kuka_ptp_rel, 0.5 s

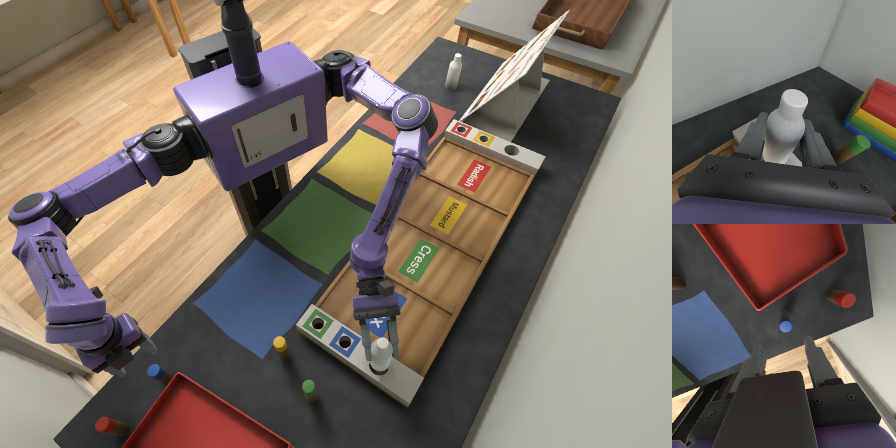R joints 93 86 101 97 -41 -131 52, 442 -503 1002, 0 0 -100, 10 -99 0, 56. L joints 100 9 62 76 18 36 85, 702 -83 951, 81 -42 -41, -46 -89 0, 45. Torso joints 709. Base. Camera 864 -283 1800, -47 30 -83, 56 83 -3

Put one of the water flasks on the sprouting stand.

L: PTP_REL {A1 -0.69, A2 -0.06, A3 0.07, A4 -0.33, A5 -0.85, A6 -0.05, A7 0.38}
L: GRIP(35.3)
